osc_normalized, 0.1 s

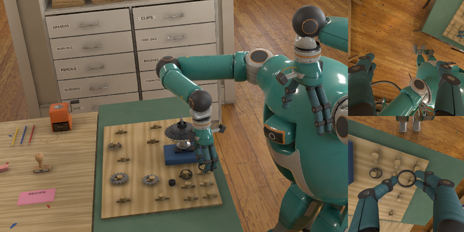R 371 -97 115, 1 3 -100, -2 100 3, 35, tips 0 -26 145, 12 27 146, -12 26 146. L 302 320 470, 0 0 -100, 0 -100 0, 126, tips 0 75 145, 12 -74 147, -12 -74 147. Base. Camera 1024 1226 1092, -34 -81 -47, -90 42 -7

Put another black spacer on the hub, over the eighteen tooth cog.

[-0.017, -0.142, 0.105, 0.000, 0.000, 0.000, 0.68, 0.000, 0.000, 0.000, 0.000, 0.000, 0.000, 0.000, 0.000, 0.000, 0.000, 0.000, 0.000, 0.000, 0.000, 0.000, -1.00, 0.000, 0.000, 0.000, 0.000, 0.000, 0.000, 0.000, 0.000, 0.000, 0.000, 0.000, 0.000]
